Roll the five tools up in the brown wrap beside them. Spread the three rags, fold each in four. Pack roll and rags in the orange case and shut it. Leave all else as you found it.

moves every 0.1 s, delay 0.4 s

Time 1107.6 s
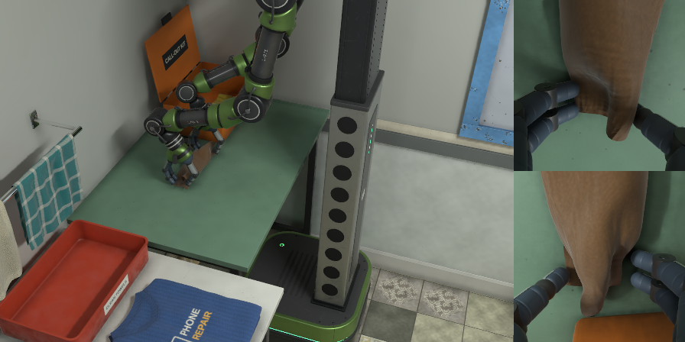C538 R461845737499600501406499535059t500462645i512538646m488538646e519749761 L442845689499600501594502466042t500529644i512470646m488470646e503756672

Rt500503500i500496500m500496500 Lt500497500i500504500m500504500
Rt500505500i500495500m500495500 Lt500495500i500505500m500505500
Li500505500m500505500
Rt500505500i500495500m500495500 L501500500t500495500i500504500m500505500
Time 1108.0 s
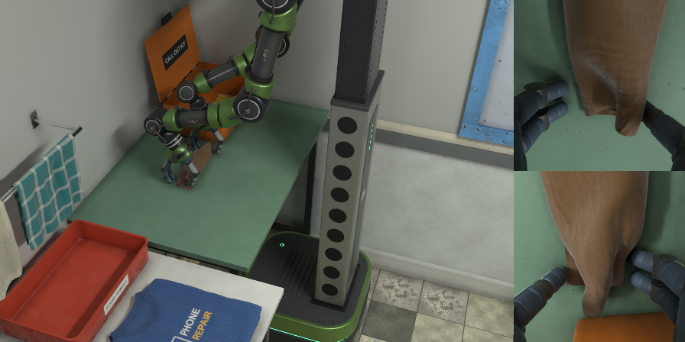C538 R461845737499600500406499535061t500460645i512538646m488538646e519749761 L442845689499600501594501466059t500539646i512463647m488462647e503756672

Rt500505500 Lm500503499
Rt500505500 Lt500488497i500509498m500509498
Rt500507499i500496499m500496499 Lt500480494i500515496m500515496
Rt500515497i500489498m500489498 Lt500501500i500499500m500499500
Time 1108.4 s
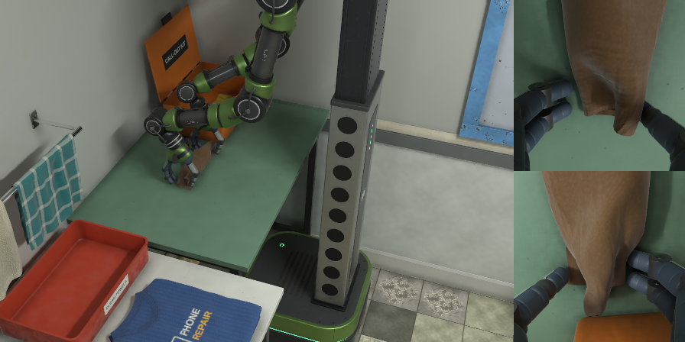C538 R461845737499600500406499535054t500463645i512534646m488534646e519749761 L442845689499600501594501466051t500536646i512467647m488467647e503756672

Rt500520495i500485497m500485497 Lm500494502
Rt500524491i500480495m500480495 Lt500505503i500497502m500497502
Rt500520492i500482495m500482495 Lt500489499i500509499m500508499
Rt500511497i500488497m500488497 Lt500478494i500518496m500518496
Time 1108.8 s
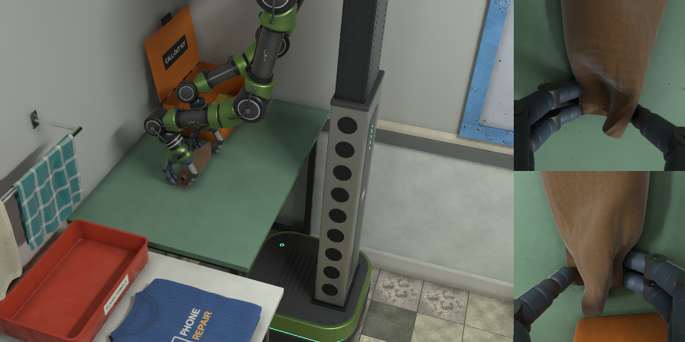C538 R461845737499600500406499535043t500469645i512529646m488529646e519749761 L442845689499600501594502466026t500521642i512478644m488478644e503756672

Rt500501503i500496501m500496501 Lt500501500i500500501m500500501
Rt500498504i500499502m500499502 Lt500496500i500505500m500505500
Rt500497503i500500501m500500501 Lt500491498i500509498m500508498
Rt500504499i500495499m500496499 Lt500480492i500516494m500517494
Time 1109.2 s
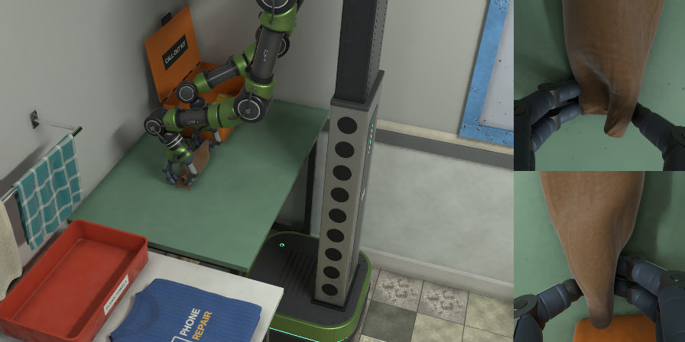C538 R461845737499600501406499535001t500492638i512511642m488510642e519749761 L442845689499600501594502466020t500517643i512480645m488480645e503756672

Ri500494499 Lt500481491i500516494m500516494
Rt500511495i500489496m500490497 Lt500485493i500514495m500513495
Rt500516492i500486494m500486495
Rt500517492i500486494 Li500514495m500513495
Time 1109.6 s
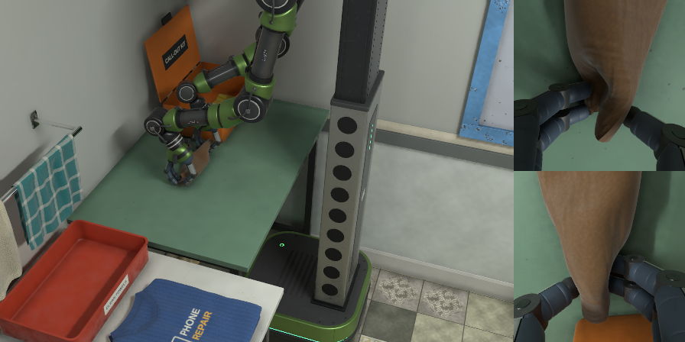C538 R461845737499600501406499535003t500490642i512510644m488510644e519749761 L442845689499600501594502466003t500509641i512488644m488489643e503756672

Rt500517491i500485494m500486494 Lt500486493i500515494m500514495
Lt500485493
Rt500518491 Lm500514494
Ri500485493 Li500515494m500515494
